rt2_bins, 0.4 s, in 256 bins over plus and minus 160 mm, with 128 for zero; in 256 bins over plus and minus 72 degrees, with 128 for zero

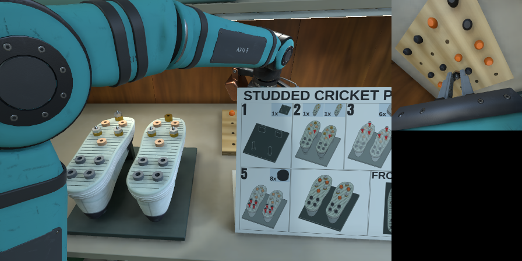R 537 -584 75, 22 -6 -97, -74 64 -21, 17. Base. Camera -83 -265 478, 82 -15 -55, -21 -98 -5

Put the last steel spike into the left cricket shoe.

0 110 194 151 126 131 135 229 128 128 128
